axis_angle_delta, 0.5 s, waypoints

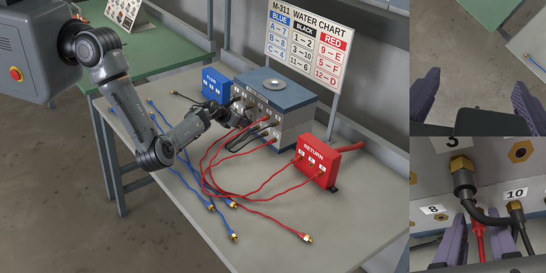R 514 -519 850, 72 -43 -54, -51 -86 -1, 29. L 534 397 1315, 0 0 -100, 0 -100 0, 94. Base. Camera -763 -975 1771, 72 36 -59, 44 -90 -1

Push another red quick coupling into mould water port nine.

right position: -2.2 1.1 1.3; rotation: -0.01 0.84 0.55 0.8; gripper: 2.9
left position: 0.0 0.0 0.0
base: 0.0 0.0 0.0
